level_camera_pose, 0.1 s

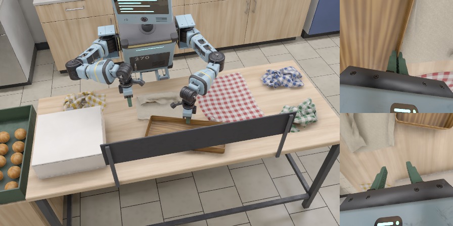R -265 1221 1298, 1 100 0, 18 0 -98, 50. L 60 1353 1260, 0 100 0, 17 0 99, 3. Base. Camera 1386, -2 71 70, 100 3 0
R434805575501600500518500402050 L515838565500600500517500599003 B500500500

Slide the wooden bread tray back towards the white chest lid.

L515837565500600500517500598000
